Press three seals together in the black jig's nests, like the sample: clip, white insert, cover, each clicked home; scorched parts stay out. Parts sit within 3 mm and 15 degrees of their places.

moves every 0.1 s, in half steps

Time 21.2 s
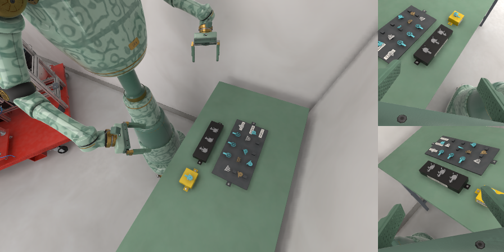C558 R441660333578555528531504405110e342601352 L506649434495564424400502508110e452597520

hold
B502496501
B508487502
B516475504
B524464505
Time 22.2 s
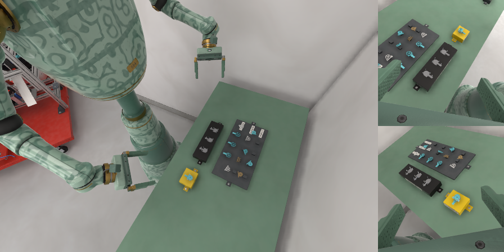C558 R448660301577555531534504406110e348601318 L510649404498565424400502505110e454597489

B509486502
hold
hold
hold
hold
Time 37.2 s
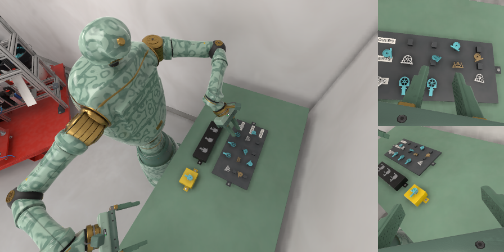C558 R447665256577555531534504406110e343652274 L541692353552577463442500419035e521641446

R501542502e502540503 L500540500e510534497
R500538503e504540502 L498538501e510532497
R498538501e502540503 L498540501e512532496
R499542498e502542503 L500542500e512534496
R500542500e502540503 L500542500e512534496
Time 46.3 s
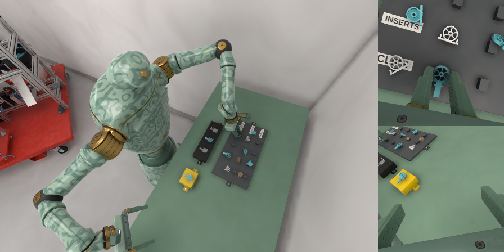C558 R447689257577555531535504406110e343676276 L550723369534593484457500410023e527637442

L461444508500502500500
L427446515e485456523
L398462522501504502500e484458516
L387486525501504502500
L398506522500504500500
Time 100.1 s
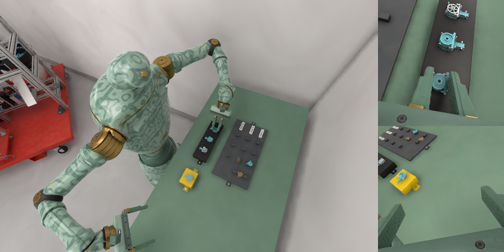C558 R447689257577555531535504406110e343676276 L518719374470574440411501545022e518657475

hold
hold
hold
L498502501
L498504501500500500510
L500504500500500500509
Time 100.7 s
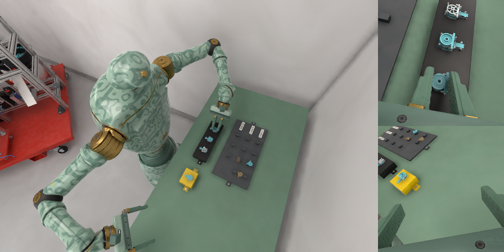C558 R447689257577555531535504406110e343676276 L518719374470574440411501545022e518657475

hold
hold
L498498501
L498490501
L503482498500498500511
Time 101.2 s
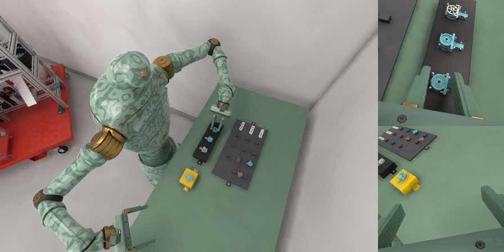C558 R447689257577555531535504406110e343676276 L518718374471574439411502545031e518657475

L519476479502484499500
L539472455504468499500
L562476428504454499500e530470442
L579482408504444499500
L586490401507438500500
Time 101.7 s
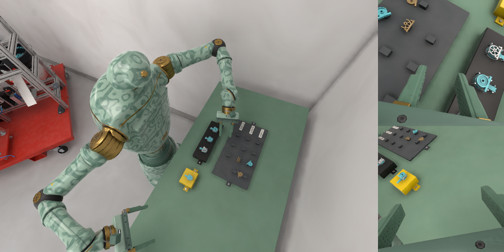C558 R447689257577555531534504406110e343676276 L532712357494577436401500510042e523651464

L586498401507438500500
L587506402504438499500
L587514405504438499500
L580522413506442501500
L568530426504448502500
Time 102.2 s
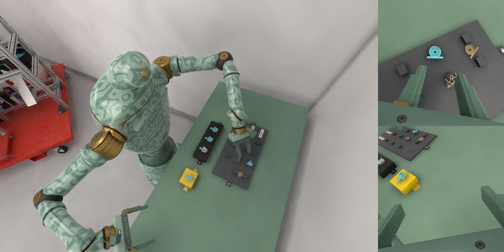C558 R447690257577556531534504406110e343676276 L552715335522580445407500462042e529649434

L549530448503460500500
L529526469502474499500e494512443
L513514488
hold
hold
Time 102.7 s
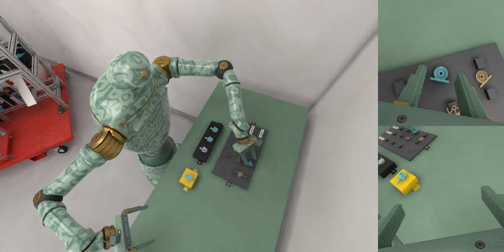C558 R447689257577555531535504406110e343676276 L559720327533581451417500444042e528652421

hold
L500516497
L501528494
L499526496
L499514498
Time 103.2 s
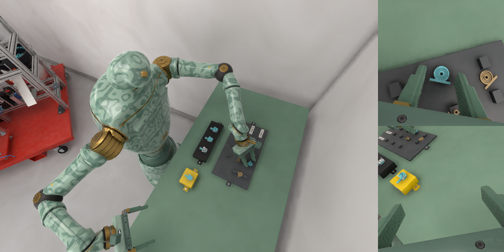C558 R447690257577555531535504406110e343676276 L560725326533581451417500444042e528655420

L500506500
L500502500500500500460
L498500501500500500460
L498498501500500500467
hold
L500496500
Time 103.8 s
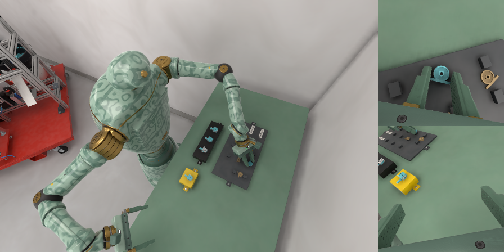C558 R447689257577555531535504406110e343676276 L560725326533581451417500444029e528655419

L500490500
L496480501
L480468507500494500500
L461458514500488500500
L432454525500482500500
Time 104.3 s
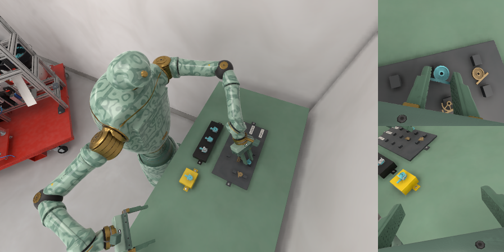C558 R447690257577555531535504406110e343676276 L556719327535581453419500441029e528650421

L409458534500478500500
L394470537500478500500e496456508
L389480538501478502500e492460489
L386488540501476502500e490466475
L386494540501476502500e488474462
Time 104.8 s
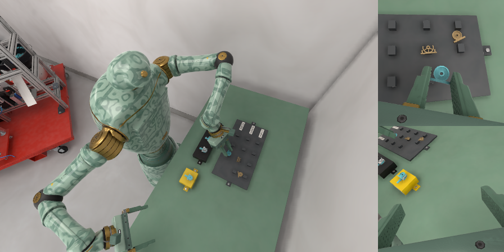C558 R447690257577555531535504406110e343676276 L529711337544581460433500426029e527640422

L386500540501476502500e484474450
L389504538501476502500e479478436
L398508536502478499500e475488427
L410512533502482499500
L435510522501486502500
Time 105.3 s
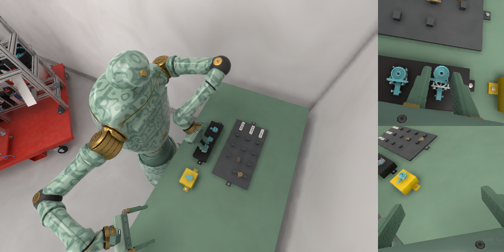C558 R447689257577555531535504406110e343675276 L501713346551580470449500414029e521635406

L459508515501490502500
L479506508
hold
hold
hold
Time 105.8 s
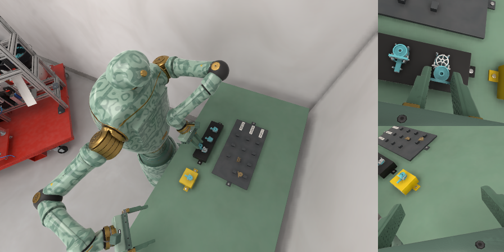C558 R447689257577555531535504406110e343675276 L496714348552581472453500412029e519636401

L514504492500498500500
L528510485500496500500
L528516485
L520518490
L509514496
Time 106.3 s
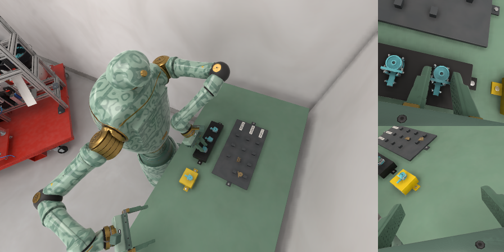C558 R447690257577555531535504406110e343675276 L501718345552581473454500411029e521639403

L502512499
L500508500
L500506500
hold
L498500501
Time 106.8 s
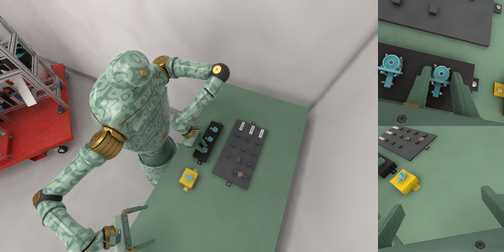C558 R447689257577555531535504406110e343675276 L502719345552581473454500411029e521641402

hold
hold
L500500500500500500510
L500500500500500500508
hold
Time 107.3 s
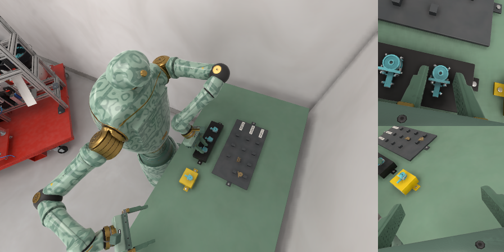C558 R447690257577555531535504406110e343675276 L502719345552581473454500411037e521641402

hold
L498498501
L498490501
L500480500
L506480498
L511484495
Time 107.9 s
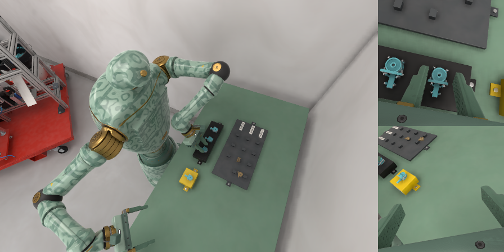C558 R447689257577555531535504406110e343675276 L502716345552581473454500411037e521639403

L509490496
L503496498
hold
hold
L503504500500500500463
L504508499
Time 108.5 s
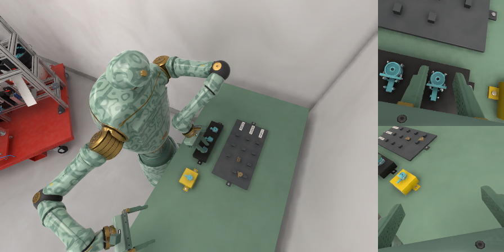C558 R447689257577555531535504406110e343675276 L503716344552581473454500411032e521638404

L502510499
L500514500
L500516500
L500518500
L501524502
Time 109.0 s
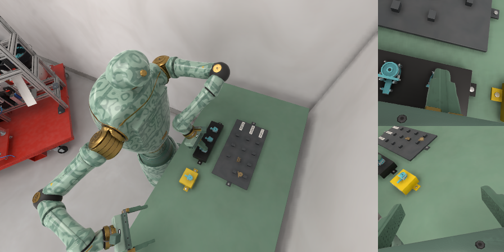C558 R447689257577555531535504406110e343675276 L504718344553580473454500411000e521640403

L503528500
L503528500
hold
hold
L501508502
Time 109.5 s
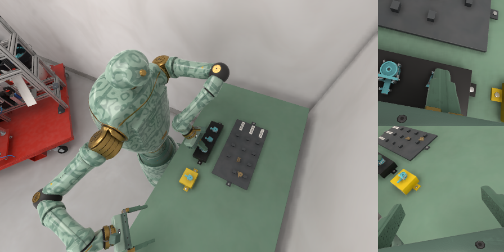C558 R446689257577555531535504406110e343675276 L503718344554579472454500411000e521641402

L500486503504500505534
L507464507500500500500
L517442513495500494540
L532428524495500489540
Re500502500 L548422532493500487540e502438565
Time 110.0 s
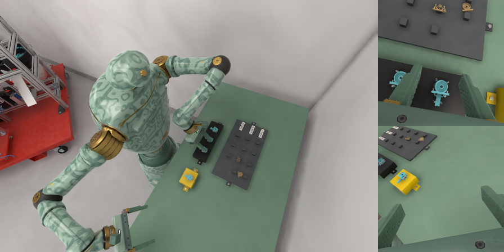C558 R447689257577555531535504406110e343675276 L507708346556577471454500411070e522633409

L552426534493500487500
L545436529495500489500
L532454521496500491500
L519470513
L509486506
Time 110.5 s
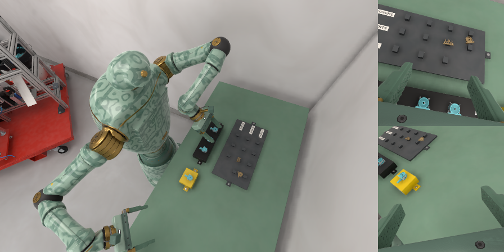C558 R447689257577555531535504406110e343676276 L517693353562571467454500411080e522623424

hold
hold
hold
hold
hold
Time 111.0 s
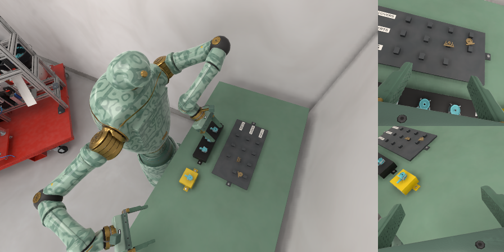C558 R447689257577555531535504406110e343676276 L518692353562571468454500411080e522623424

hold
hold
hold
hold
hold
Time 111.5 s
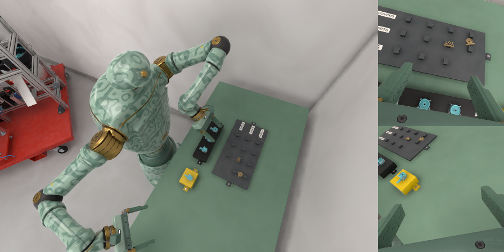C558 R447689257577555531535504406110e343676276 L518692353562571468454500411080e522623424

done
